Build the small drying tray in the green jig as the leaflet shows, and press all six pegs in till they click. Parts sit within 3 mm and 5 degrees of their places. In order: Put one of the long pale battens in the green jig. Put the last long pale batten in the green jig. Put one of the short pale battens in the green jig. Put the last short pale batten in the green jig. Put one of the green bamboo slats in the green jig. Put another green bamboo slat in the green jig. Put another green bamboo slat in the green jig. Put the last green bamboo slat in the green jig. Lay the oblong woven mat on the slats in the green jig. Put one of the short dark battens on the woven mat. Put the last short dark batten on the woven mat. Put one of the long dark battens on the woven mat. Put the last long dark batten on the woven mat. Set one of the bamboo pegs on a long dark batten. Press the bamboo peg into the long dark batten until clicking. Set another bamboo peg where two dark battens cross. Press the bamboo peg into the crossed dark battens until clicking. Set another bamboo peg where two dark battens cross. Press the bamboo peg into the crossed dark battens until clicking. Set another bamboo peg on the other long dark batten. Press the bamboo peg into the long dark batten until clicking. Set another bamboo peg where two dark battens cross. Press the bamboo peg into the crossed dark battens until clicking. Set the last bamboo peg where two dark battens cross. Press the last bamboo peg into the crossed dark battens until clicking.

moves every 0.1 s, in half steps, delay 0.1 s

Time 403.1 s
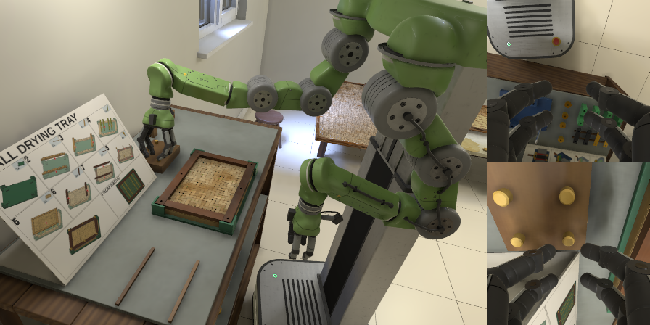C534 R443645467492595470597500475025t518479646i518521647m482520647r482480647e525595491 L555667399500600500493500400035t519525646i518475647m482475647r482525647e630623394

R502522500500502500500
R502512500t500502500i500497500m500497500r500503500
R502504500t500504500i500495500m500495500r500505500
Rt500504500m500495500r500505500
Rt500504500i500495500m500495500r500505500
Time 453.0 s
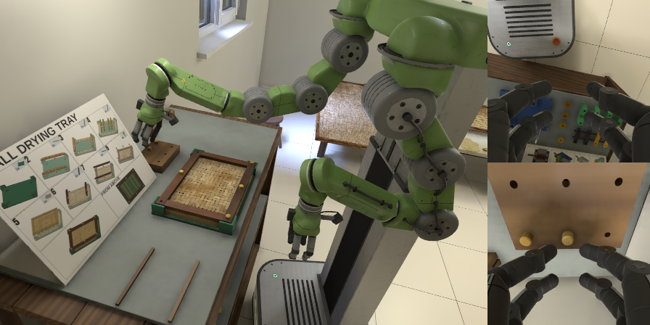C534 R429644487471595507475500403022t518481647i518519647m482519646r482480646e522604490 L555667399500600500493500400035t519525646i518475647m482475647r482525647e629625394

hold
hold
hold
hold
R504508500
R504518500
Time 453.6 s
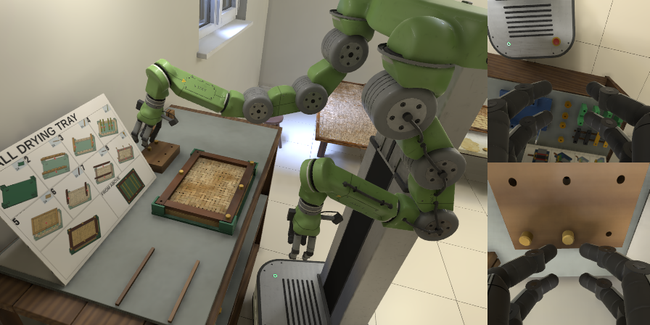C534 R429644487470595507475500403022t518481647i518519647m482519646r482480646e522604490 L555667399500600500493500400035t519525646i518475647m482475647r482525647e629625394

R504524500502502500500
R502522500t500503500i500497500m500498500r500502500
R504514500500500500500t500505500i500494500m500495500r500504500
R502504500t500505500r500504500
Rt500505500i500494500m500495500r500504500
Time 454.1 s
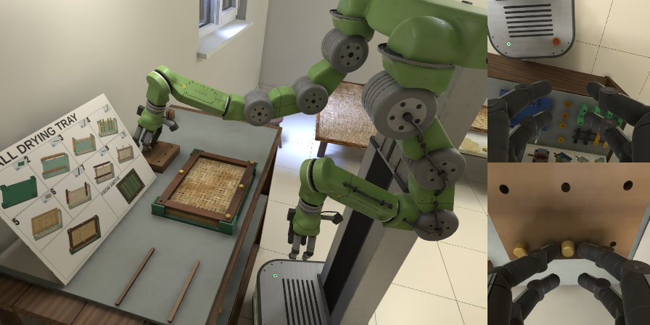C534 R429648487470595508474500403015t518485647i518516647m482516647r482483646e523606490 L555667398500600500493500400035t519525646i518475647m482475647r482525647e629625394

Rt500505500i500494500m500495500r500505500
Rt500503500i500494500m500495500
Rt500500499i500499499m500495500r500505500
Rm500495500r500505500
Rt500500499m500495500r500505500
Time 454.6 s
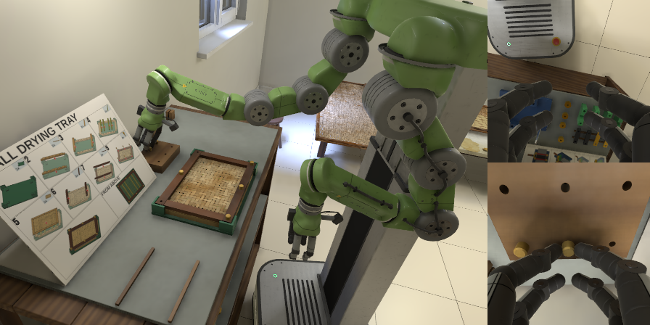C534 R429648487470595508474500403012t518486647i518514647m482509647r482489647e523606490 L555667398500600500493500400035t519525646i518475647m482475647r482525647e629625394

Rm500495500r500505500
Ri500499500r500505500
Rt500502499i500496499m500496498r500503498
Rt500506498i500491497m500492496r500508496
Rt500507498i500489496m500490495r500509495
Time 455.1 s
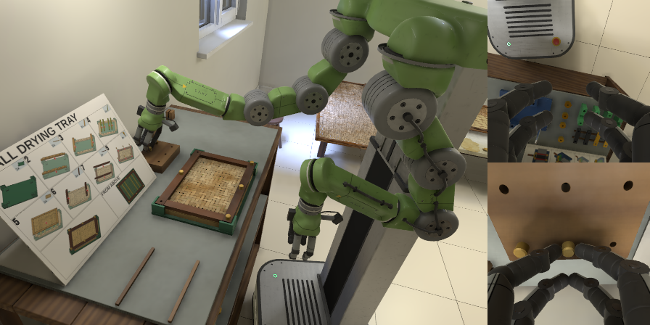C534 R429648487470595508474500403011t518487646i518513646m482505646r482493646e523606490 L555667399500600500493500400035t519525646i518475647m482475647r482525647e629625394

R502498500
R502490500t500506498
R502480500t500505498i500492497m500492496r500507497
R502470500t500503499i500495499m500495498r500504499
R502466500i500496499m500496498
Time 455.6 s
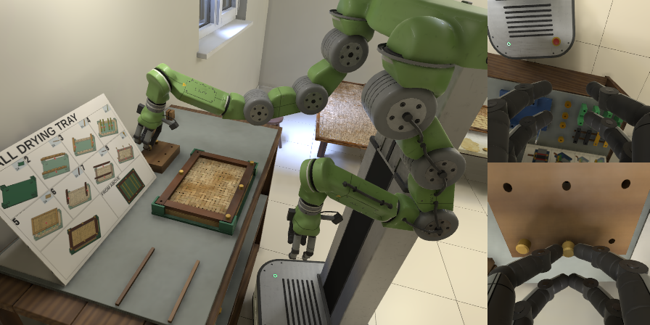C534 R430645487470595508474500403010t518487646i518513646m482505646r482493646e523605490 L555667399500600500493500400035t519525646i518475647m482475647r482525647e629625394

R502462498
R507458493i500495498
R523452468
R540448438
R558452405e530490459 Le500502500
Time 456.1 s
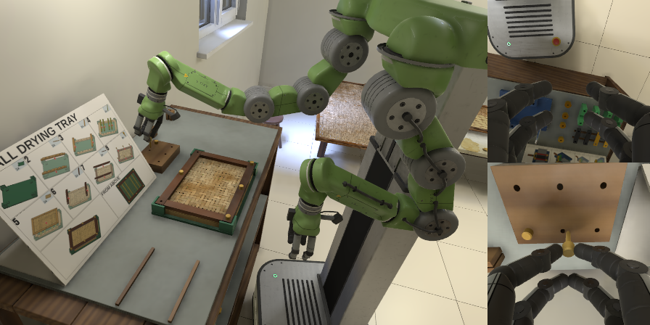C534 R434634481470595508475500403010t518487647i518513646m482505646r482493647e524602487 L555667399500600500493500400035t519525646i518475647m482475647r482525647e629625394

R566460382i500494498m500494498r500505498
R560468363t500505498i500493497m500493497r500506497
R547480352i500492497r500507497
R535500349t500506498i500491497m500492496r500508496
R531520352t500505498i500492498m500493497r500507497
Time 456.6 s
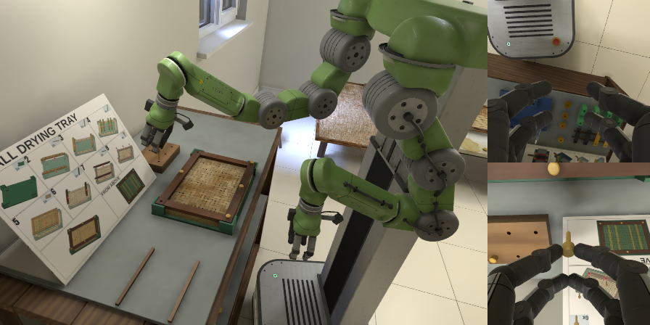C534 R447628446470595508474500403010t518487646i518513646m482505646r482493646e530600471 L555667398500600500493500400035t519525646i518475647m482475647r482525647e629625394

R531532366i500494498m500494497r500506497
R532538385i500492497m500493497r500507497
R524536422t500506497i500491496m500492496r500508496
R514528457i500490496m500491496r500509496
R508516485
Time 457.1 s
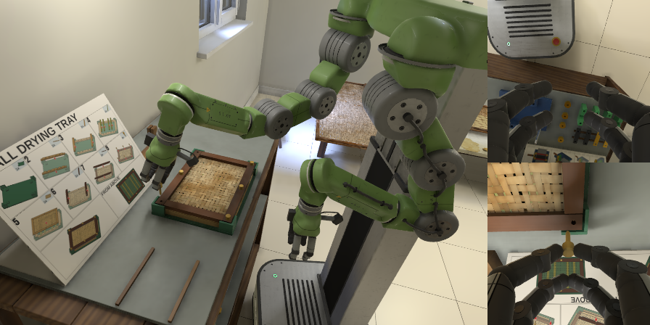C534 R454637421470595509474501403009t518487646i518512646m482505646r482493646e532601459 L555667398500600500493500400035t519525646i518475647m482475647r482525647e629625394

Rt500504499i500494498m500494498r500506498
Rt500503499i500496498m500496498r500504498
hold
Rr500504498
Ri500496499
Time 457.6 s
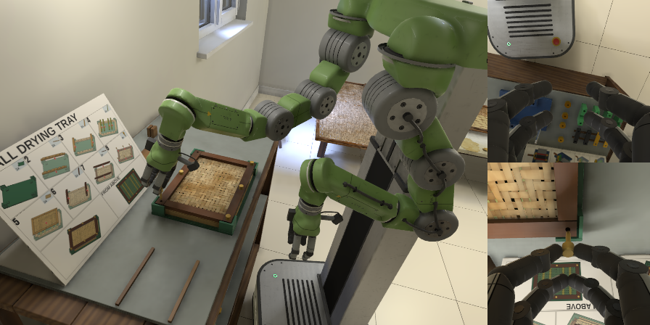C534 R454638420470595508474500403010t518487646i518513646m482505646r482493646e532601459 L555667398500600500493500400035t519525646i518475647m482475647r482525647e629625394

hold
hold
hold
R504502504500500502500
R504506504
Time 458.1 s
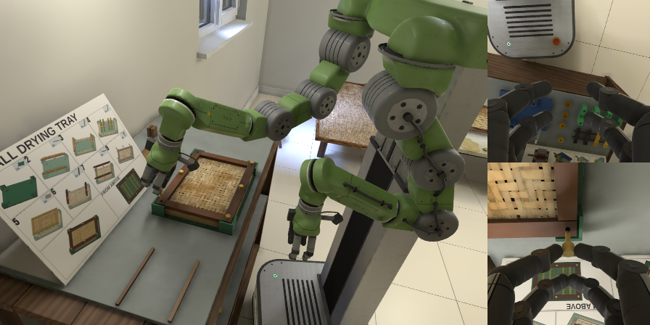C534 R454638420470595508474500403010t518487646i518513647m482505646r482493646e532601459 L555667398500600500493500400035t519525646i518475647m482475647r482525647e629625394

R502508502500500502500
R502508502
hold
hold
hold
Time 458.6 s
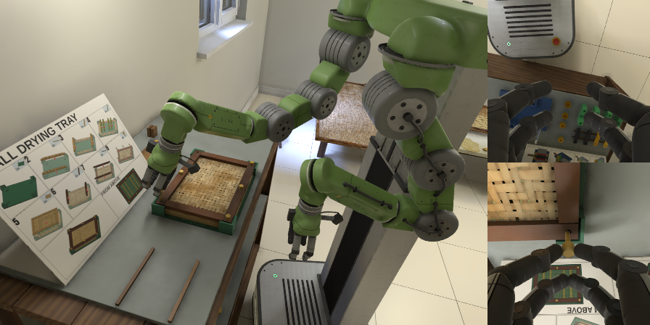C534 R454639420469595508474500403010t518487646i518513647m482505646r482493646e533603459 L555667398500600500493500400035t519525646i518475647m482475647r482525647e629625394

R502496500
R502494500
R502494500
R502496500
R502500500
R502504500
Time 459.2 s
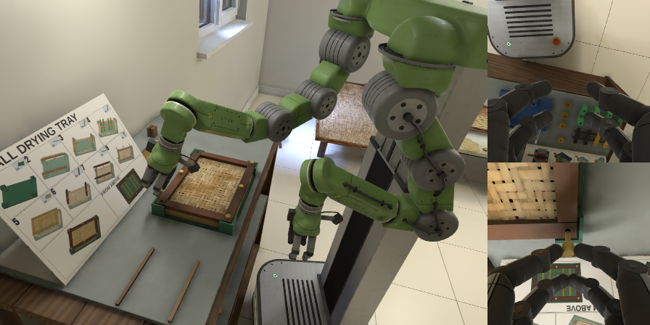C534 R454639420469595508474500403010t518487646i518513647m482505646r482493646e533602459 L555667398500600500493500400035t519525646i518475647m482475647r482525647e629625394

hold
hold
hold
R502500502
R500504502
R500508504
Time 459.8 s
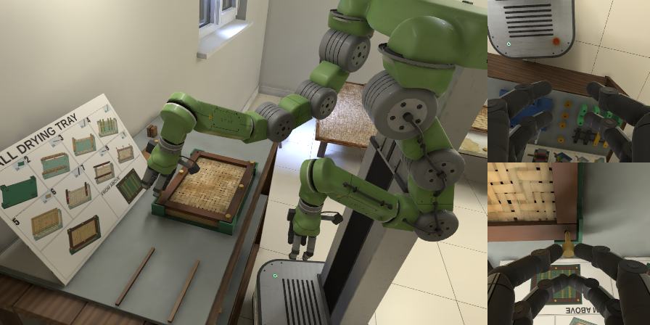C534 R454640420469595508474500403010t518487646i518513647m482505646r482493646e533603459 L555667398500600500493500400035t519525646i518475647m482475647r482525647e629625394

R502508504
R502508502
Rt500502500m500497499r500503499
R502502502t500501500i500499500m500499500r500501500
Rt500499500i500501500m500501500r500499500
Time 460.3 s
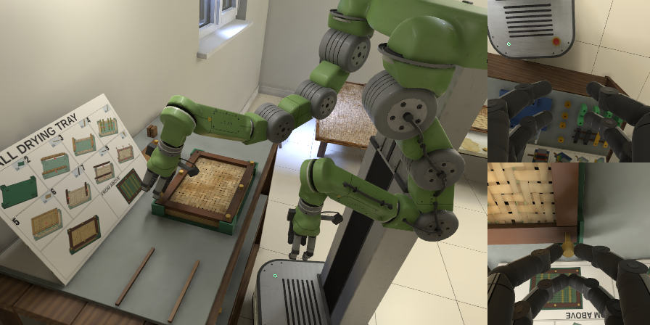C534 R454642420469595508475500403011t518487647i518513647m482506646r482493646e533603459 L555667398500600500493500400035t519525646i518475647m482475647r482525647e629625394

Rt500499500i500502500m500501500r500499500
Rt500498500i500502500m500502500r500498500
Rt500497500i500503500m500503500r500497500
Rt500494500i500506500m500508500r500492500
Rt500496500i500504500m500511500r500491500
Rt500498500i500502500
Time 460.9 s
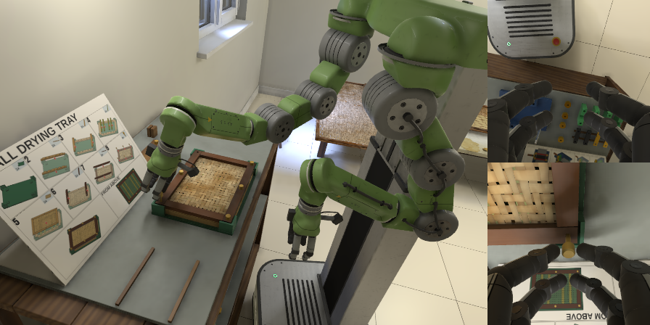C534 R454642420469595508474500403021t518482647i518518647m482511646r482487646e533604459 L555667398500600500493500400035t519525646i518475647m482475647r482525647e629625394

hold
Rr500498500
hold
hold
R501488506496498500500
R503480510492498501500
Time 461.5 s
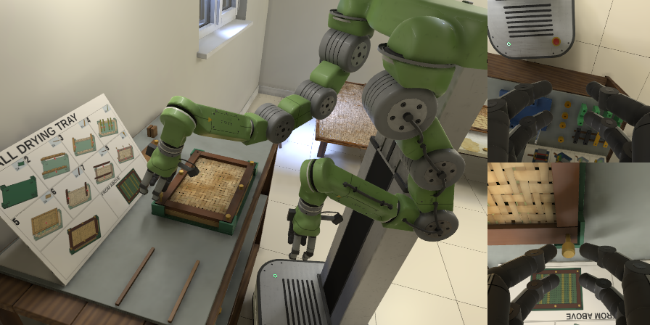C534 R454642420469595508475500403023t518481647i518519647m482519647r482481646e533604460 L555667398500600500493500400035t519525646i518475647m482475647r482525647e629625394

R504480519486496503500
R508486525480494504500
R507494529479492506500
R506502525481492506500
R503508514488496503500
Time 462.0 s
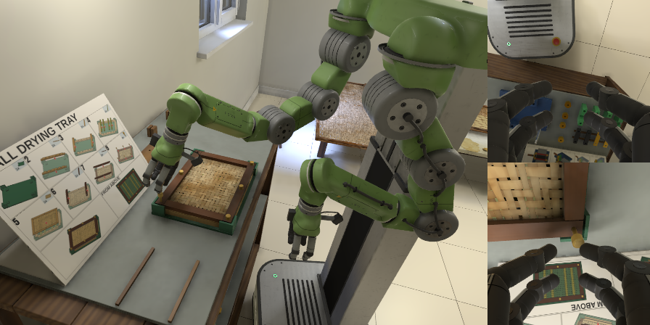C534 R454639425466594492480485403023t518481647i518519647m482519647r482481646e537610468 L555667398500600500493500400035t519525646i518475647m482475647r482525647e629625394

R501514506494498501500
R502518500
R504524500
R504528500
R502530500
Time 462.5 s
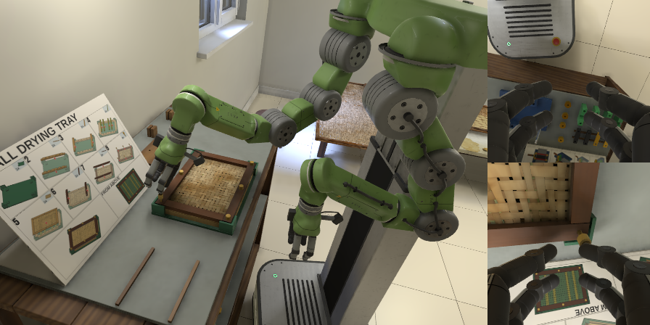C534 R454642426465593487482480404021t518481647i518518646m482519647r482481646e538613470 L555667398500600500493500400035t519525646i518475647m482475647r482525647e629625394

R500534502
R498536502i500503502
R498532502
R500530502i500503503
R500530504i500504504
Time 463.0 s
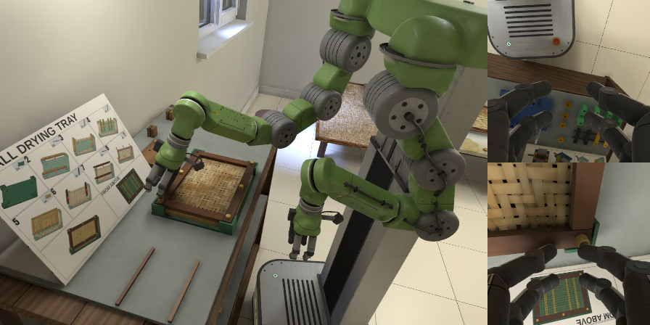C534 R454645425465592486482478404020t518481647i518517644m482519647r482481646e538614470 L555667398499600500493500400035t519525646i518475647m482475647r482525647e629625394

R500528504
R502520504i500505505
R504510504
R504494502i500505505
R502482502i500505504
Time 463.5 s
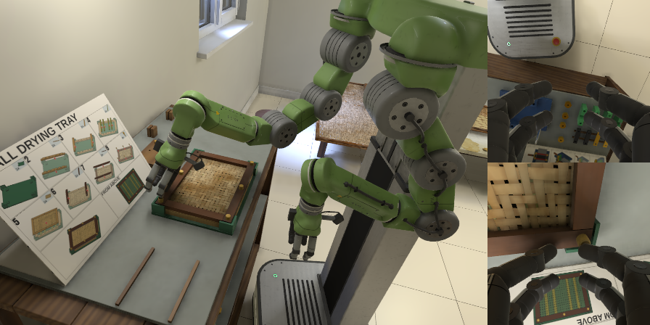C534 R455645426465593486482479404022t518481647i518518646m482519647r482481646e538614470 L555667399500600500493500400035t519525646i518475647m482475647r482525647e629625394

R502476500
R502474500i500499499
Ri500497497
Ri500497497
hold
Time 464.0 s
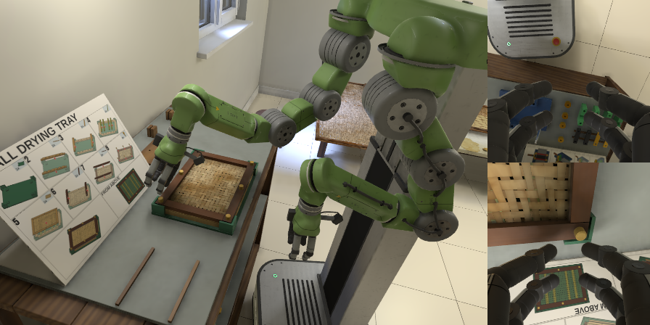C534 R455640426465593487482480404023t518481647i518520648m482519647r482481646e538612469 L555667398500600500493500400035t519525646i518475647m482475647r482525647e629625394

hold
R499492510m500501500r500499500
R497484526
R490472561506502499500
R480464597512504497500
R469464626517506496500
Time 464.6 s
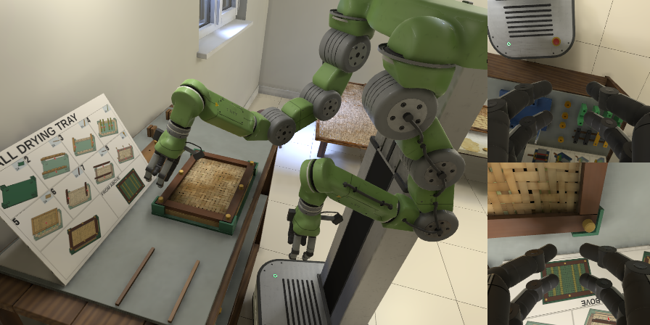C534 R453636434466593490481483403023t518481647i518519646m482519647r482481646e536610473 L555667398500600500493500400035t519525646i518475647m482475647r482525647e629625394

R466472637517508494500e476466540 Le500502500
R460486643519508494500
R458502642519506494500
R456518642512504497500
R458528640
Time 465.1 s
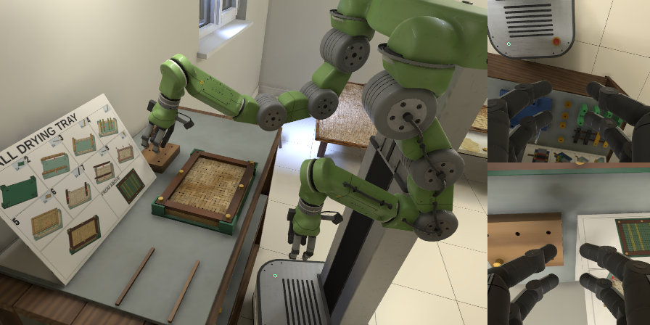C534 R442633470470595506475498403023t518481647i518519646m482520647r482480646e529604484 L555667399500600500493500400035t519525646i518475647m482475647r482525647e629625394

R463536633
R468536617
R480534580
R490528543
R496516516
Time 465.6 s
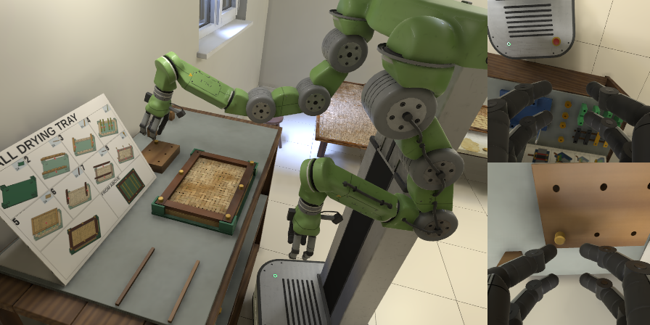C534 R433642498471595507475499403023t518481647i518519646m482520647r482480646e525606495 L555667399500600500493500400035t519525646i518475647m482475647r482525647e629625394

hold
hold
hold
hold
hold
hold
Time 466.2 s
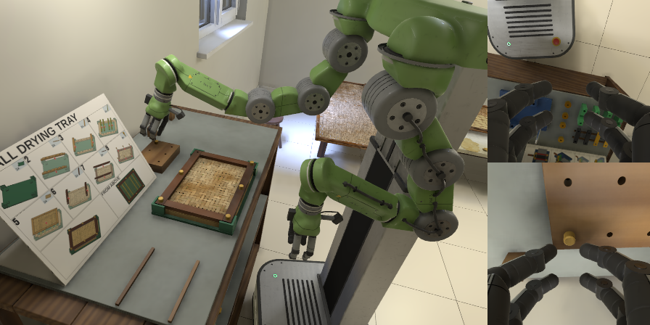C534 R433644499470595507475499403023t518481647i518519646m482520647r482480646e525607495 L555667399500600500493500400035t519525646i518475647m482475647r482525647e629625394

R502498498
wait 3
R502508500502500500500
R502518498
R502524498
R502522500t500503500i500498500m500497500r500502500
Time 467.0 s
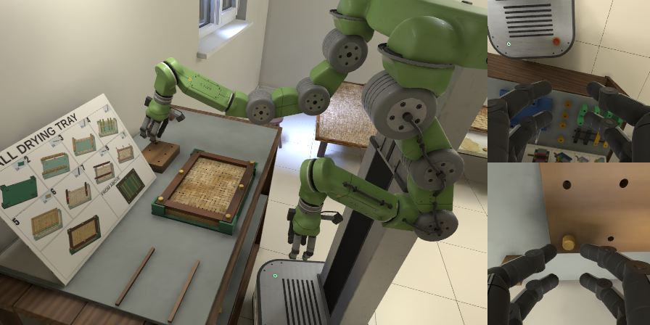C534 R433647499470595508475500403023t518481647i518519646m482520647r482480646e526608495 L555667399500600500493500400035t519525646i518475647m482475647r482525647e629625394

Rt500505500i500495500m500495500r500505500
R502504500t500505500
Rt500505500i500495500m500495500r500505500
Rt500505500i500495500m500495500r500505500
Rt500505500i500495500m500495500r500505500
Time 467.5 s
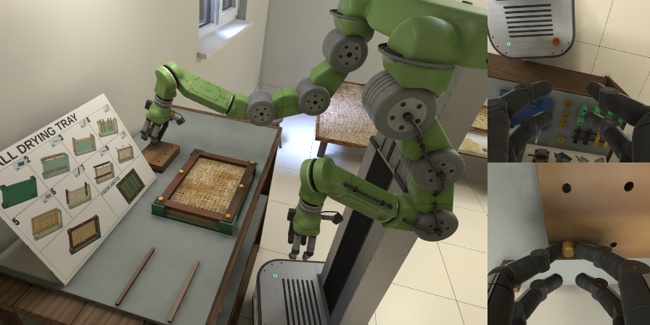C534 R433648499470595508475500403012t518487647i518515647m482513647r482486646e526609495 L555667399500600500493500400035t519525646i518475647m482475647r482525647e629625394

Rt500500499i500500499m500495500r500505500
Rt500500499i500500499m500495500r500505500
Rm500495500r500505500
Rm500495500r500505500
R502500500t500501500i500498500m500497499r500502499
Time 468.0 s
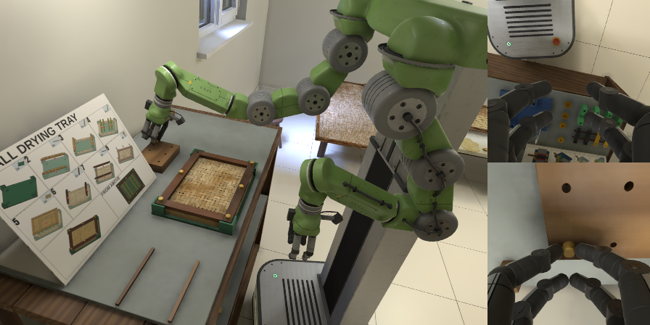C534 R433648499470595508475500403012t518487646i518515646m482507647r482493647e526609495 L555667399500600500493500400035t519525646i518475647m482475647r482525647e629625394

Rt500505498i500493497m500493496r500506496
R502498500t500507498i500490497m500491495r500509495
R502490500
R502480500t500504499i500494499m500495498r500506498
R500470500t500503499i500496499m500497499r500503499
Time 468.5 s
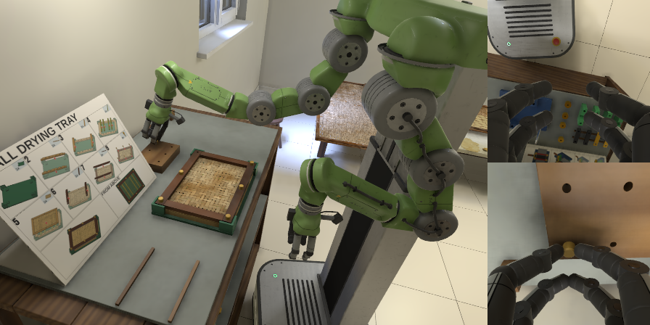C534 R433647499470595508475500403010t518488646i518514646m482505646r482494646e526608495 L555667399500600500493500400035t519525646i518475647m482475647r482525647e629625394

R502466500
R504462500
R508462499500502500500
R523464494500512498500
R541468488498526498500
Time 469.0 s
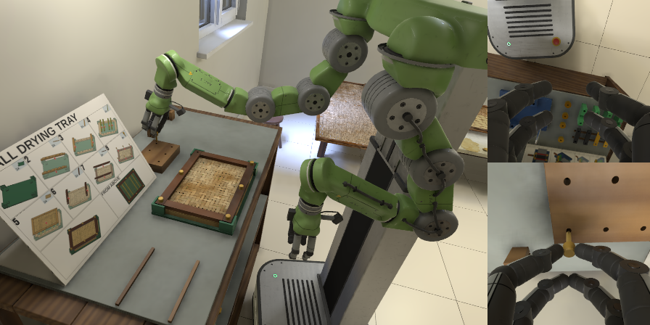C534 R435638499470595509471500404010t518488647i518514647m482506646r482493646e526605495 L555667399500600500493500400035t519525646i518475647m482475647r482525647e629625394

R566474482498540498500
R584482480498550496500i500494498m500495498r500505498
R605494476500556496500t500504498i500493497m500494497r500506497
R615502473500560498500t500505498i500492497m500493497r500507497
R611510471502562500500t500506498r500508497
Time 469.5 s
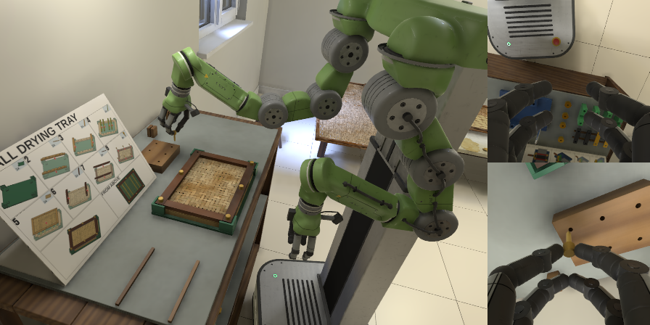C534 R457634494478596519434500425010t518488646i518513646m482506646r482493646e539610490 L555667399500600500493500400035t519525646i518475647m482475647r482525647e629625394

R595514471502558500500t500507497i500491496m500492496r500509496e568502485 Le500502500
R569514475502542500500e553494491
R546512482502524498500i500490496m500491496e537490496 Le500500500
R523508492e518494498
R508504497500504498500t500504499i500493498m500494498r500506498e506498499
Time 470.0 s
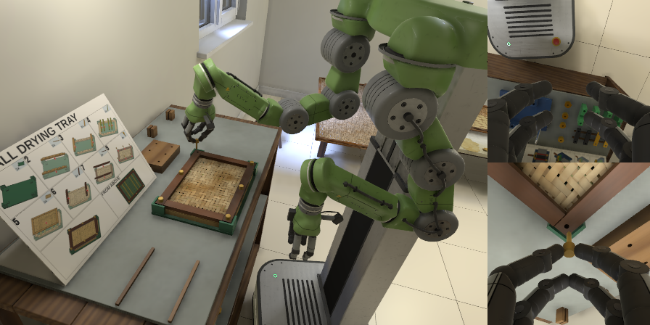C534 R473637489484595527414500449009t518488646i518513646m482505646r482494646e551610488 L555667399500600500493500400035t519525646i518475647m482475647r482525647e629625394

Rt500503499i500496499m500496499r500504499e500500500
hold
R502500502
R502504502
R502508502
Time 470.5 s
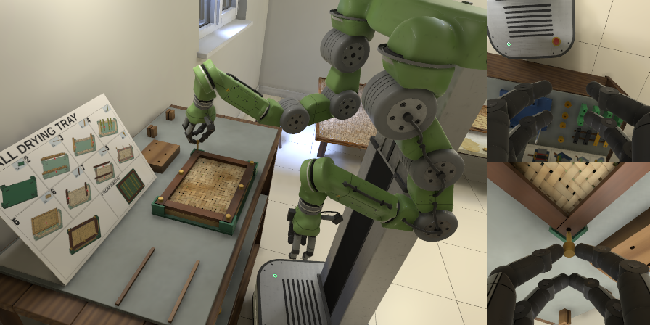C534 R473638489485595527413500450010t518488647i518514646m482506647r482493646e551610488 L555667399500600500493500400035t519525646i518475647m482475647r482525647e629625394

R502510502502500500500
R502510500
hold
hold
hold
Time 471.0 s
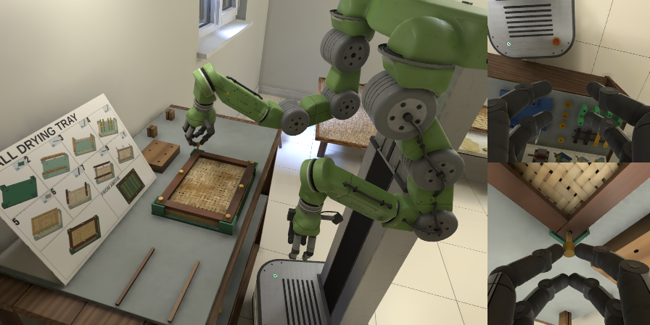C534 R473640489485595528413501450010t518488647i518514646m482506647r482493646e552612488 L555667399500600500493500400035t519525646i518475647m482475647r482525647e629625394

R500502500
R500504502
R500506502
R500508500
R502508500
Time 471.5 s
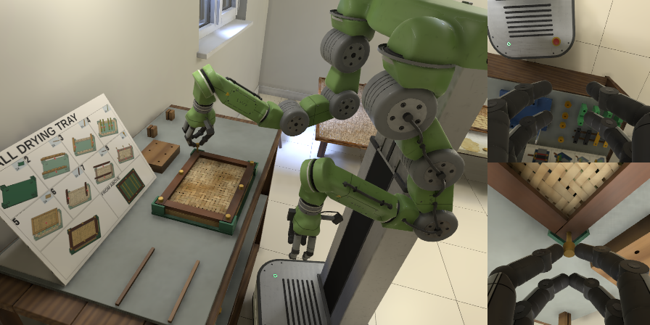C534 R473641489485595528413501450010t518488647i518514646m482506647r482493646e551612488 L555667399500600500493500400035t519525646i518475647m482475647r482525647e629625394

R502506500t500503499i500496499m500497499r500503499
Rt500501500i500499500m500499500r500501500
Rt500499500i500501500m500501500r500499500
Rt500498500i500501500m500501500r500499500
Rt500498500i500502500m500502500r500498500
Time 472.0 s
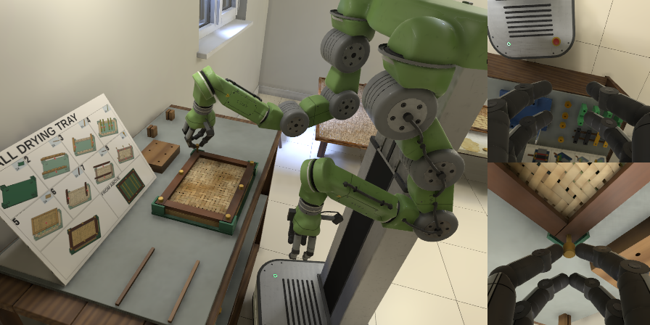C534 R473642489485595528413501450012t518487647i518515647m482507647r482492647e552613488 L555667399500600500493500400035t519525646i518475647m482475647r482525647e629625394

Rt500497500i500503500m500503500r500497500
Rt500495500i500506500m500507500r500492500
Rm500511500r500490500
Ri500502500
Ri500499500
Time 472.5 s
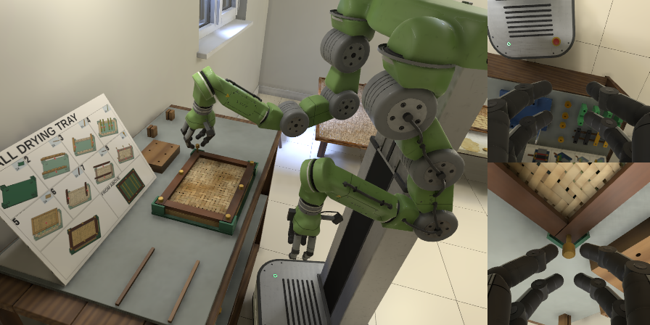C534 R473642489485595528413501450023t518481647i518520647m482517647r482483647e552613488 L555667399500600500493500400035t519525646i518475647m482475647r482525647e629625394

hold
Ri500499500
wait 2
R504490504498498504500
R507482509493496507500
R513480511491494513500
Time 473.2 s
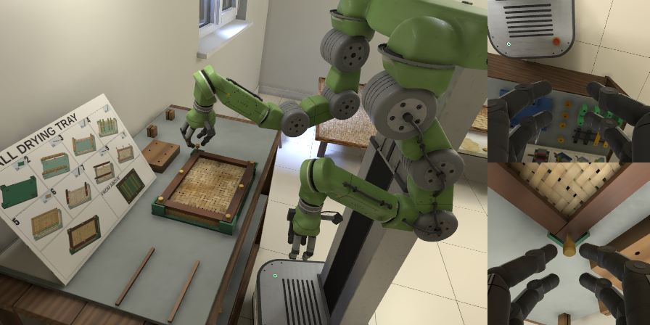C534 R473640490482595525414497449022t518481647i518519647m482519647r482481647e553613489 L555667399500600500493500400035t519525646i518475647m482475647r482525647e629625394

R521486514490494517500
R523496514490494519500
R521504512490494517500
R511510507493496511500
R504514502
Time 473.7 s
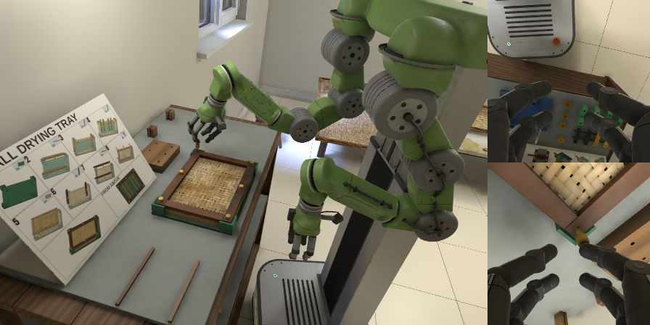C534 R477640493467593516419481445022t518481647i518519646m482519647r482481647e563621493 L555667399500600500493500400035t519525646i518475647m482475647r482525647e629625394

R502518498
R502526498500500500500
R500528500i500501501
R500530502
R500536502i500502502
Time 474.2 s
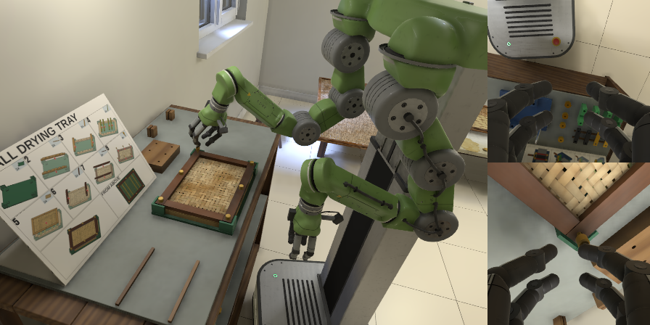C534 R477643492465593515419478445021t518481647i518518645m482519647r482481647e565624493 L555667398499600500493500400035t519525646i518475647m482475647r482525647e629625394

R498536504i500502502
R498532504i500502502
R500532504
R500532504i500503504
R500530504i500503505
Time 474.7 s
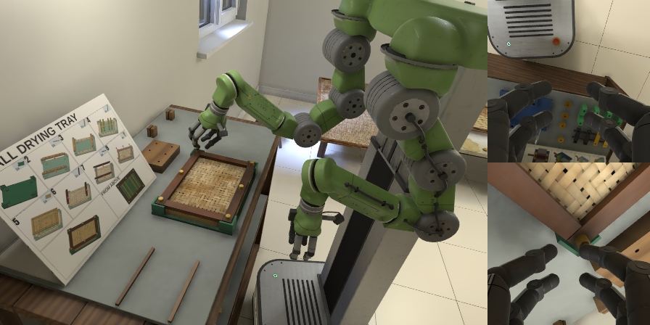C534 R477645492464592514419477445021t518481647i518518644m482519647r482481647e565625493 L555667398499600500493500400035t519525646i518475647m482475647r482525647e629625394

R500522502
R502510502i500503506
R502496500i500504505
R502484500
R500480500
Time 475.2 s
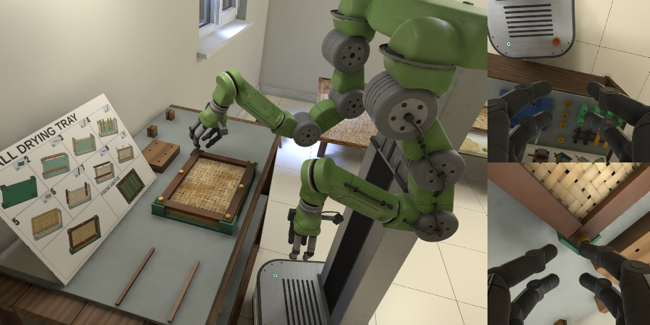C534 R478644492466593515419479445024t518481647i518521649m482519647r482481647e565624493 L555667399500600500493500400035t519525646i518475647m482475647r482525647e629626394

R500478500i500499499
Ri500498497
R502494500i500498497
Ri500499498
hold
hold
